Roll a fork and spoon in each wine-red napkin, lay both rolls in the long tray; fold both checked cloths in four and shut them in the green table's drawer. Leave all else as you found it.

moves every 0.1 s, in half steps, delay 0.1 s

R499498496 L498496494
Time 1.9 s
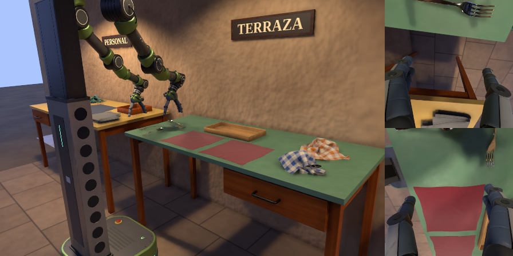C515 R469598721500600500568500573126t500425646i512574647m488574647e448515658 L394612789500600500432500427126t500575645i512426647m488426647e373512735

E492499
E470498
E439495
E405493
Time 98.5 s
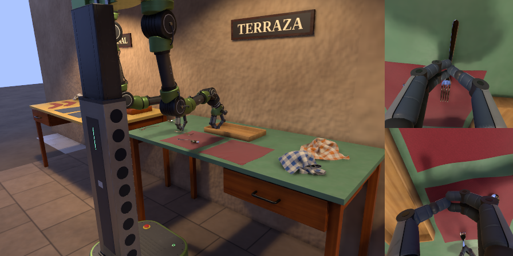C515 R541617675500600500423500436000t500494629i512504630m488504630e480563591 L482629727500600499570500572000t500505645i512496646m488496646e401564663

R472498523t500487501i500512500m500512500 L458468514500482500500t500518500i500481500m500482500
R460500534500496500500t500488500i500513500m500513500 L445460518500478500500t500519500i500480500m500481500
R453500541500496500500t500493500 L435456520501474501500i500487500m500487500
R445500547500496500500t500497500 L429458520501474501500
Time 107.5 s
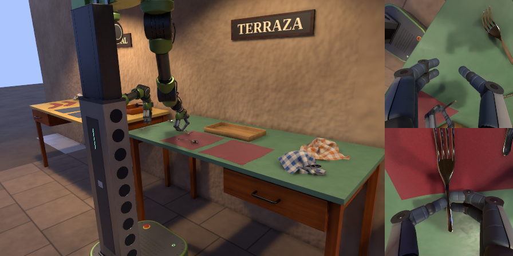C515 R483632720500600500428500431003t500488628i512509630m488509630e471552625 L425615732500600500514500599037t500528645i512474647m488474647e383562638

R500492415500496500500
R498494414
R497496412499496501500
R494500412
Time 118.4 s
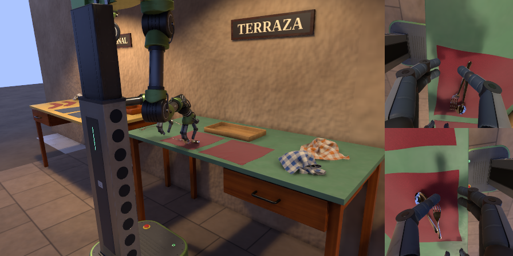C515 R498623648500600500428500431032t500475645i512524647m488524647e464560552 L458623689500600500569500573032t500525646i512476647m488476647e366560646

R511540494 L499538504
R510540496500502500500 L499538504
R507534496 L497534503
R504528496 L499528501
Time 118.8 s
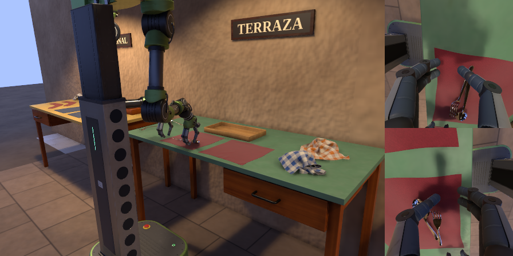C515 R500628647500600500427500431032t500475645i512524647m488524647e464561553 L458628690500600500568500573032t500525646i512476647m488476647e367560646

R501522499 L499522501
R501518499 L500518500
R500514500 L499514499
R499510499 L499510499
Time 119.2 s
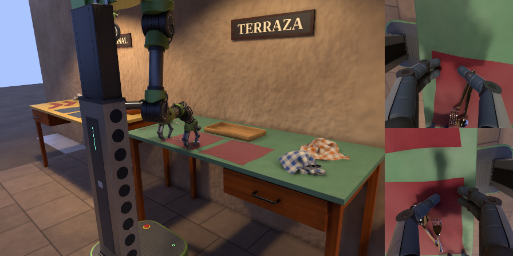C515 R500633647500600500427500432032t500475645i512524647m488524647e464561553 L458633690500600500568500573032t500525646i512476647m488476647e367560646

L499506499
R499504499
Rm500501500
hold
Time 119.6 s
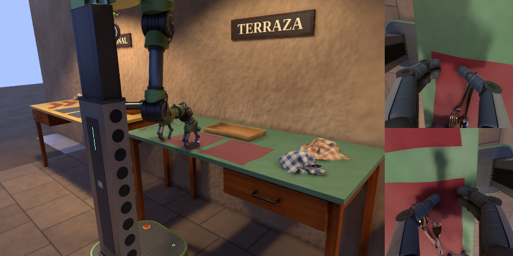C515 R500633647500600500427500432031t500475645i512524647m488523646e464561554 L458633690500600500569500573032t500525646i512476647m488476647e368560646

Rt500501500
Lm500500499
R500504500t500505500i500495500m500496500 L500504500t500495500i500505500m500506500
R503504503 L503504503m500505500
R504504504t500505500m500496500 L504504504t500495500i500505500
R506504506t500505500i500495500m500496500 L504504507t500495500i500505500m500505500
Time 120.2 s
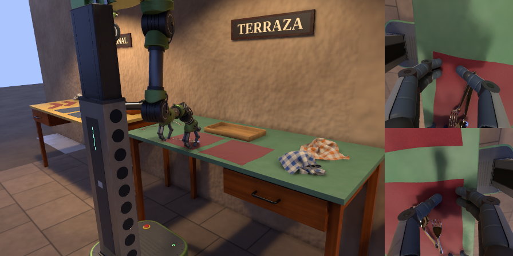C515 R501634647500600500427500432024t500479645i512520646m488520646e464561554 L458634690500600500569500573024t500522646i512480647m488480647e368560646

R507504504t500505500m500496500 L506504508t500495500i500505500m500505500
R508504506t500504500i500496500m500496500 L506504508t500495500i500505500m500505500
R508504506t500504500i500496500m500496500 L507504507t500495500i500505500m500505500
R507504507t500504500i500496500m500496500 L506504506t500496500i500505500m500505500
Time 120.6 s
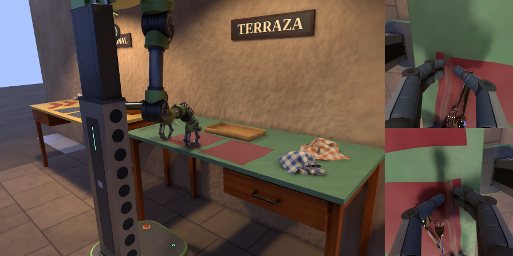C515 R502634648500600501427500432014t500484645i512516646m488516646e464561555 L459634692500600500569500573013t500515645i512485646m488485646e369561647

R507502507t500504501i500496501m500496501 L504504507t500496500i500505500m500505500
R508502506t500504501i500496501m500496501 L506504508t500496500i500505500m500505500
R507502504t500504500i500496500m500496500 Lt500496500i500504500m500504500
Rt500505500i500495500m500495500 L504502504t500496500i500504500m500504500
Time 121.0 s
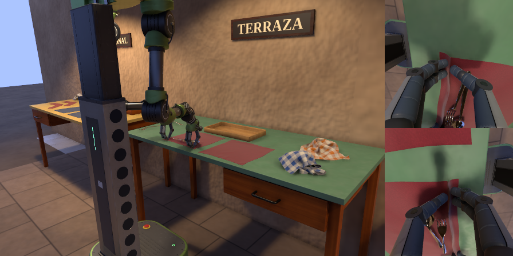C515 R503633649500600500427500432004t500490646i512511647m488511647e464562556 L460634693500600500569500573002t500510645i512491646m488491646e371561647

Rt500505500i500495500m500495500 Lt500496500i500505500m500505500
Rt500505500i500495500m500495500 Lt500495500
Rt500505500i500495500m500494500 Lt500499500i500506500m500506500
Rt500501499i500494499m500494499 Lt500492496i500507497m500507497
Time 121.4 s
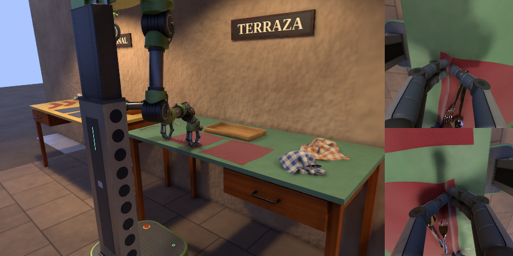C515 R503633650500600501427500432000t500493646i512507647m488508647e464562557 L461633693500600500568500573000t500509646i512492648m488492648e371561647

Ri500493499m500493499 Lt500484492i500513494m500513494
Rt500507497i500494498m500494498 Lt500477488i500517491m500517491
Rt500516493i500490495m500490495
Rt500522489i500486492m500486492 Lt500479489
Rt500522488i500485492m500485492
R501500499 L499500501
R501496499 L499496501
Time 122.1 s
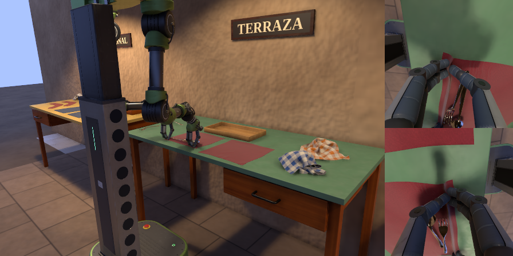C515 R503633650500600501427500432000t500494646i512505647m488505647e464562557 L461633693500600500568500573000t500509646i512493647m488494647e371562647

R503488500 L499490501
R503482503 L500482503
R504476504499500501500 L503476506
R508476506497500503500 L506474508499500501500
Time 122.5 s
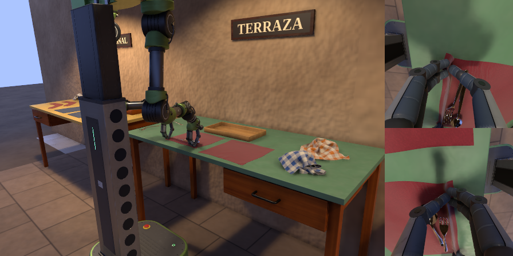C515 R504632650500600500427500432000t500494646i512505647m488505647e464562557 L461632694500600500568500573000t500509646i512493647m488494647e371562647

R513476510496500504500 L507476510496500504500
R517480514494500506500 L510480513494500506500
R520482517492500506500 L513482516493500507500
R520486520492500508500 L516484518492500508500
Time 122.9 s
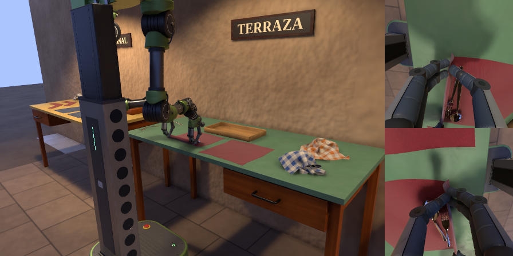C515 R506628652497600498427497432000t500494646i512505647m488505647e464562560 L463628695498600498568503573000t500509646i512493647m488494647e373562647

R523488520492500508500 L516488518492500508500
R523492520492500508500 L516492518490500510500
R523494520492500508500 L516496518490500510500
R523498520492500508500 L516500518492500508500
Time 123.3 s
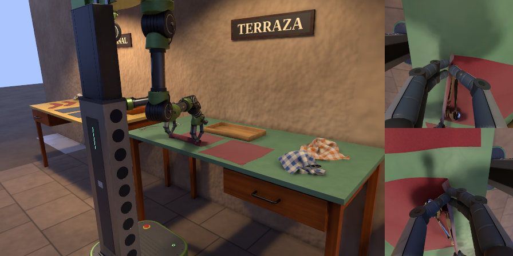C515 R509626655492599493427490432000t500494646i512505647m488505647e466564567 L465626698493599492568510573000t500508646i512493647m488494647e380563650

R523502520490500510500 L516502518492500508500
R524502521492500508500 L516504518492500508500
R524504521492500508500 L518504518492500508500
R523504520492500508500 L516506516492500508500
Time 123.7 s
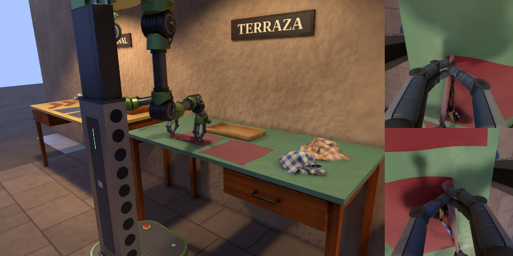C515 R513627659487599489428483433000t500494646i512505647m488505647e469564575 L468627701489599487567517572000t500508646i512493647m488494647e386564653

R520504517492500508500 L514504514493500507500
R517502514 L510504513493500507500
R514500508494500503500 L507502510
R507500504
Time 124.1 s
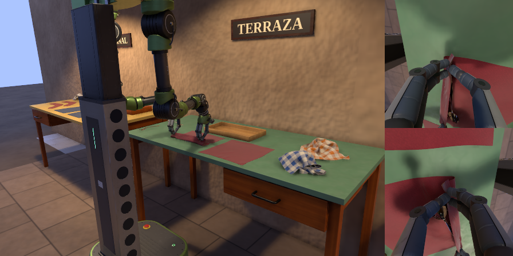C515 R516627662483597485429477433000t500494646i512505647m488505647e473564582 L471628703485597483567523571000t500508646i512493647m488494647e392564656

R504500501
hold
L497500500
hold
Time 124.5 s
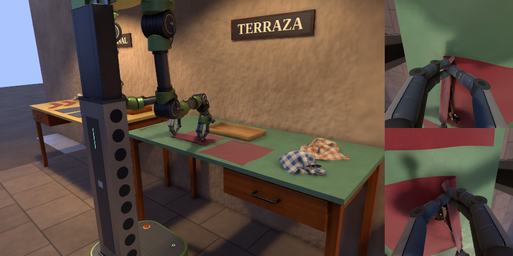C515 R517627662483597483429476434000t500494646i512505647m488505647e474564584 L471628704484597482567524571000t500508646i512493647m488494647e394564657

hold
R503502500 L500504503499500501500
R504504501499502501500 L501506504
R508508506 L506510508
R510510507497500503500 L508512511499500504500
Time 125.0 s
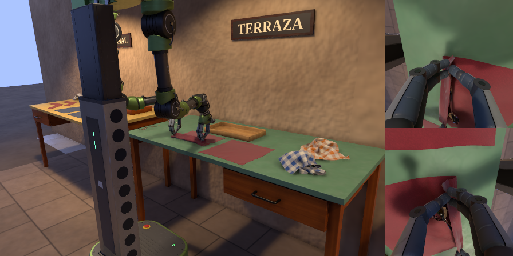C515 R517627663482597483429476434000t500494646i512505647m488505647e474564584 L472628704484597482566525571000t500508646i512493647m488494647e395564657

R513512510497500503500 L509514514
R514512511497500503500 L509514514497500503500
R513510507 L507512513497500503500
R511508506499500501500 L506510508
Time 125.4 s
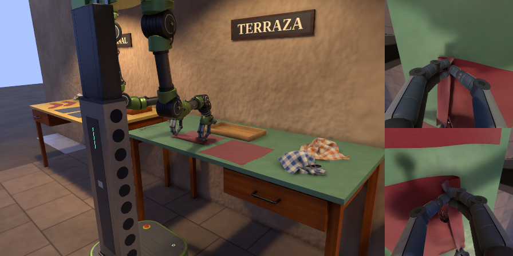C515 R519629665480596482429473435000t500494646i512505647m488505647e476564587 L473630706482596480566526570000t500508646i512493647m488494647e398564659

hold
hold
L497500503
hold
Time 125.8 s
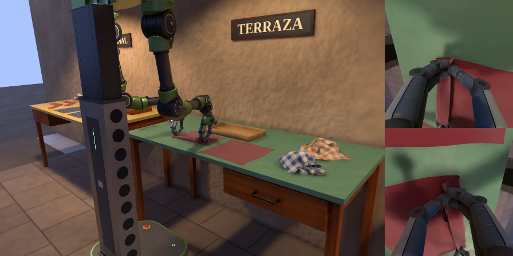C515 R520630666479596482430472434000t500494646i512505647m488505647e477564589 L474631707482596480566527570000t500508646i512493647m488494647e400564661

hold
Rt500518490i500488493m500488493 Lt500482491i500514493m500513493
Rt500504496i500499497m500499497 Lt500495496i500503497m500502497
Rt500489499i500512499m500511499 Lt500509499i500490499m500489499
Rt500483500i500516500m500515500 Lt500514500i500486500m500486500
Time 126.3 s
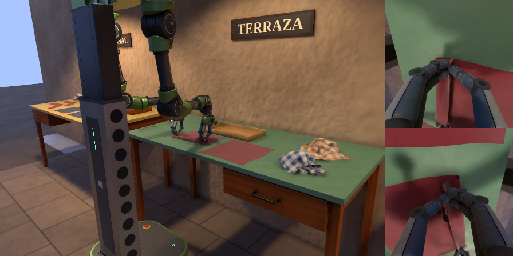C515 R520630666479596482430473434000t500494645i512506646m488507646e477564589 L474631707482596480566527570000t500509645i512492646m488493646e400564661

Rt500483501i500516501m500515501 Lt500514501i500486501m500486501
Rt500491501i500508501m500509501 L499500499t500508501i500492501m500492501
Rm500503501 Li500497500
hold
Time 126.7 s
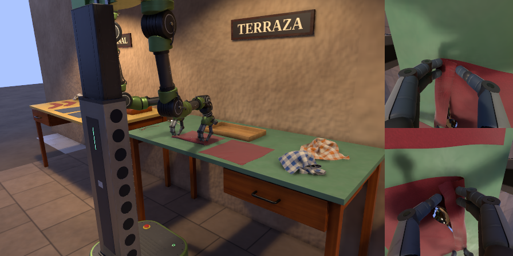C515 R520630665480596481430472435026t500477645i512521646m488521646e477564589 L474632707481596480566528570026t500522645i512479647m488479647e400564661

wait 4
R500494500503500497500t500492500i500508500m500509500 L500492500503500497500
R503488503504500496500t500484500i500517500m500517500 L503486503504500496500
R506478506508500492500t500477500i500524500m500524500 L506478506508500492500
R507470510510500487500t500475500i500526500m500526500 L508470508511500489500
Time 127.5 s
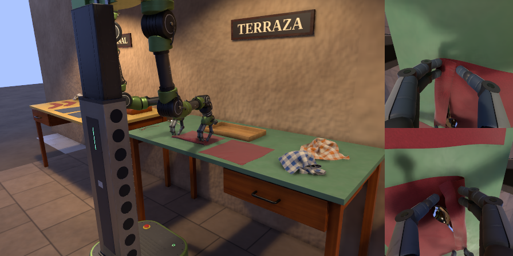C515 R520630666481597482429474434041t500470646i512528647m488529647e477564589 L474631708482596481566526570026t500522645i512479647m488479647e399564660

R503466511511500486500 L508468508513500487500
R494466514514500486500m500510499 L510466507516500487500
R484470513514498486500 L510466507516500487500
R476472513514498486500 L511466506516500487500
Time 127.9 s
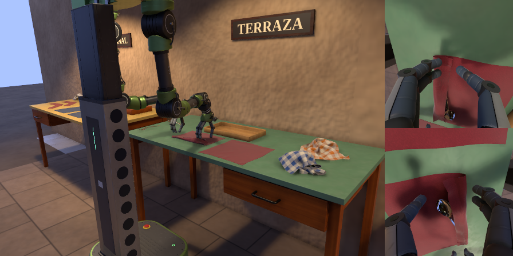C515 R521625668488599488428483433090t500446646i512553647m488553647e475564586 L476626709488598487567517572026t500522645i512479647m488479647e397564659

R473472513514498486500 L510468504514500486500
R472474514514498486500 L508470503514500486500
R476478513513498487500 L506474503513500487500
R480484509510498490500 L504480501510500490500
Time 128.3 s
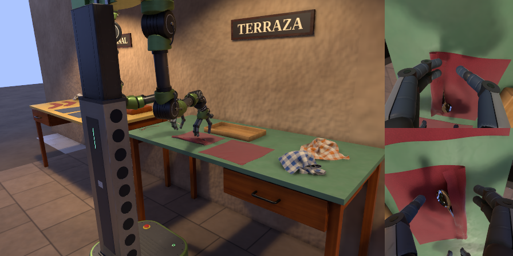C515 R518621670496600496427494431092t500445646i512554647m488554647e472564581 L478621711496600496568506573026t500522645i512479647m488479647e394564657

R487490504 L504486501
R493494501
hold
hold
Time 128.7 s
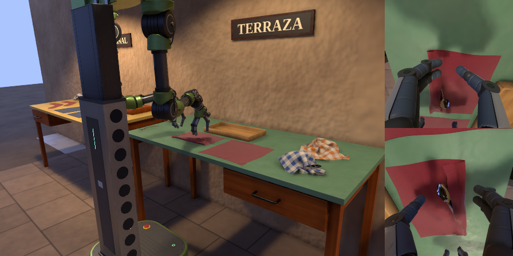C515 R515619672500600500428500431092t500445646i512554647m488554647e471564579 L479619711500600500568500573026t500522645i512479647m488479647e392564656

hold
hold
R496506501
R492512506
R484524513
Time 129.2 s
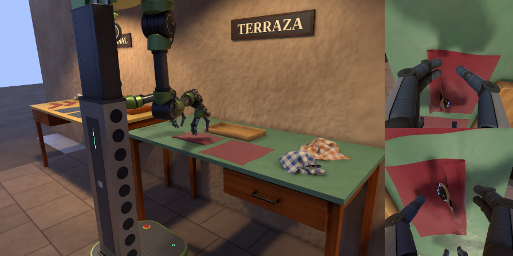C515 R515619672500600500428500431092t500445646i512554647m488554647e471564579 L479618711500600500568500573026t500522645i512479647m488479647e392564656

R477532517500498500500
R475538520
R476540518
R483536514500498500500
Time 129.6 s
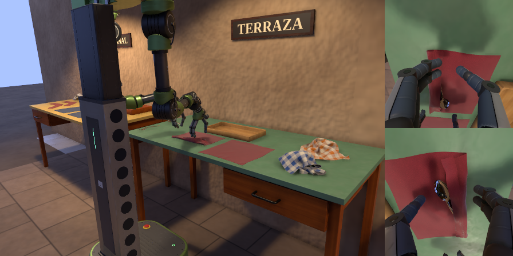C515 R512623674500600500428500430092t500445646i512554647m488554647e472564580 L479619711500600500568500573026t500522645i512479647m488479647e392564656

R487534507
R494530503
R496528499
R499522499
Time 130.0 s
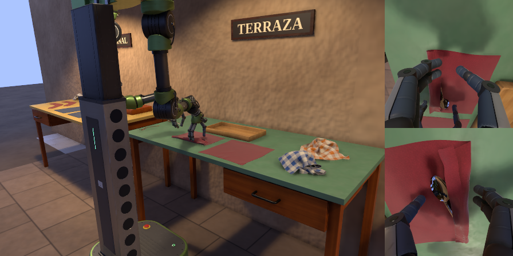C515 R510629676500600500429500430092t500445646i512554647m488554647e472564582 L479618711500600500568500573026t500522645i512479647m488479647e392564656

R499516499
hold
R500504500
hold
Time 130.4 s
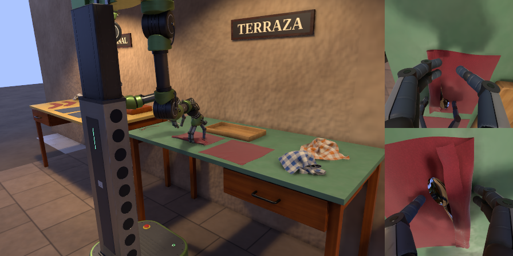C515 R510633676500600500429500430092t500445646i512554647m488554647e472564582 L479618711500600500568500573026t500522645i512479647m488479647e392564656

R499500499
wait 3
R497500497t500503500i500496500m500496500
R494500494t500511500i500488500m500488500
R493498493t500511500i500488500m500488500
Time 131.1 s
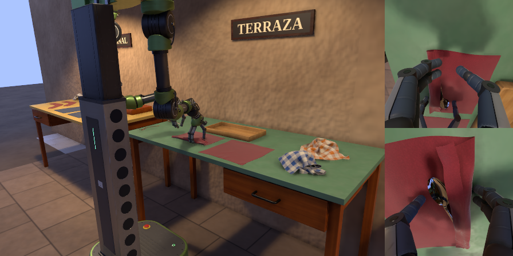C515 R510633676500600500429500430090t500446646i512553647m488554647e472564582 L479618711500600500568500573026t500522645i512479647m488479647e392564656

R494498492t500511500i500488500m500488500
R494498492t500511500i500488500m500488500
R494500492t500512500i500488500m500488500
R492500492t500508500i500494500m500494500
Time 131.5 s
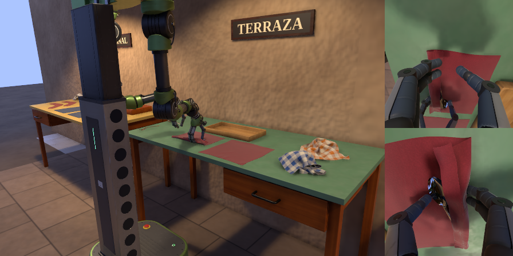C515 R509633675500600500429500430062t500459646i512539647m488539647e472564581 L479618711500600500568500573026t500522645i512479647m488479647e392564656

R492498492t500504499i500497499m500496499
R493498493t500506498i500495499m500494499
R493498493i500495499
R493500493t500505500i500495500m500495500
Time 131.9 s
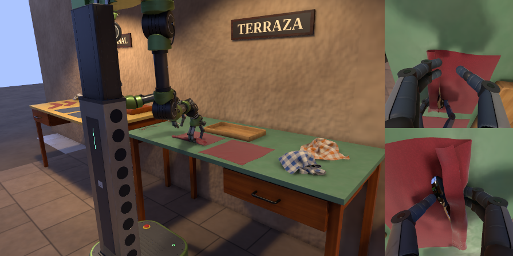C515 R508633674500600500429500430046t500468645i512531646m488531646e471564580 L479619711500600500568500573026t500522645i512479647m488479647e392564656

R493500493t500505500i500495500m500495500
R493500493t500506499i500495499m500495499
R492498492t500498501i500502501m500501501
R492498492
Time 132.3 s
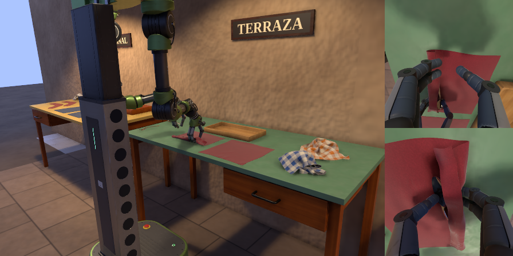C515 R507633673500600500429500430035t500474644i512525646m488526646e471564579 L479619711500600500568500573026t500522645i512479647m488479647e392564656

R493498490t500495502
Rm500501500
R494500494t500499500
Rt500501500
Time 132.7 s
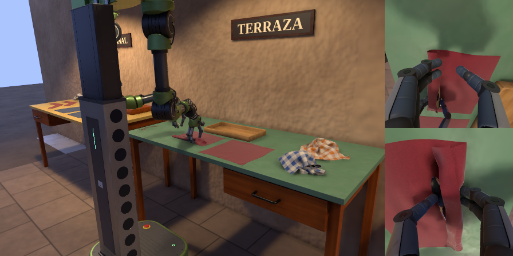C515 R506633672500600500429500430041t500469646i512528647m488528647e471564577 L479618711500600500568500573026t500522645i512479647m488479647e392564656

Rt500501499
R499498499
Rt500501499
hold
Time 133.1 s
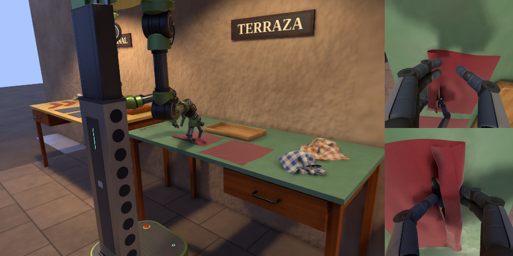C515 R506633672500600500429500430041t500470646i512528647m488528647e471564577 L479619711500600500568500573026t500522645i512479647m488479647e392564656

Rt500501500
hold
hold
hold
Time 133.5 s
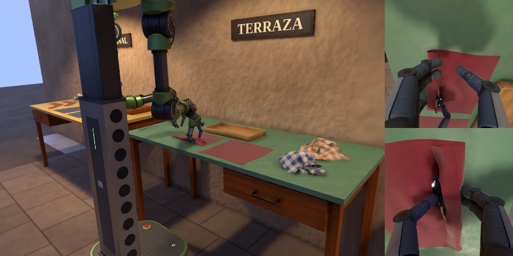C515 R506633672500600500429500430040t500471645i512528647m488528647e471564577 L479618711500600500568500573026t500522645i512479647m488479647e392564656

Rt500492500i500507500m500507500
Rt500491500
Ri500506500m500506500
Rt500497500
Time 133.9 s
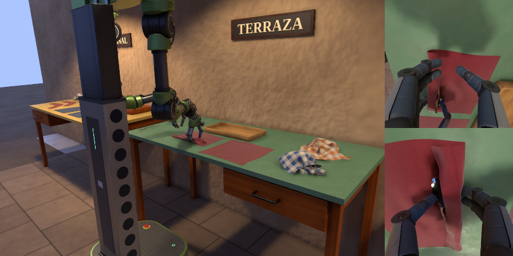C515 R506633672500600500429500430050t500465645i512533647m488533647e471564577 L479618711500600500568500573026t500522645i512479647m488479647e392564656

Rt500500501
Rt500501500
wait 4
R499494499
R500486500
R500472500
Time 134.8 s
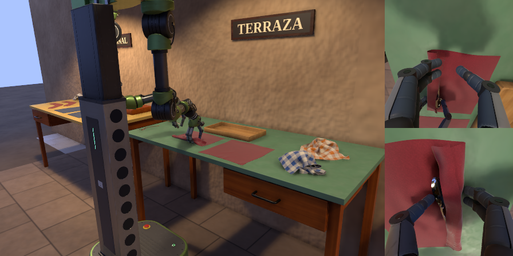C515 R506633672500600500429500430054t500464645i512535647m488535647e471564577 L479618711500600500568500573026t500522645i512479647m488479647e392564656

R500462500
R500454500
R501454499
R501460499
